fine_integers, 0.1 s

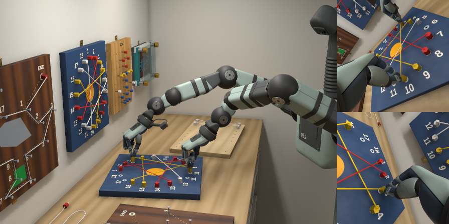R 725 -227 877, 5 1 -100, 98 18 5, 0, tips 13 34 105, 14 43 105, 5 37 60, -8 34 53. L 545 -77 877, 5 -1 -100, -99 10 -5, 0, tips 12 -33 105, 14 -42 105, 6 -36 59, -8 -34 53. Base. Camera 947 1332 1482, -22 -94 -27, -97 23 -1
72543,-22740,87669,19887,23877,555,0,1250,3363,10490,1440,4270,10542,543,3670,5997,-825,3412,5338,54455,-7692,87740,-20913,23021,-587,0,1242,-3324,10494,1444,-4235,10532,557,-3641,5945,-825,-3389,5262,0,0,0

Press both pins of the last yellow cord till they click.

72543,-22724,87305,19882,23868,566,0,1337,3771,10386,1432,3930,10460,542,3667,5980,-823,3462,5303,54416,-7710,87377,-20919,23020,-584,4,1281,-3644,10460,1419,-3926,10445,555,-3634,5992,-828,-3388,5292,-11,-12,4
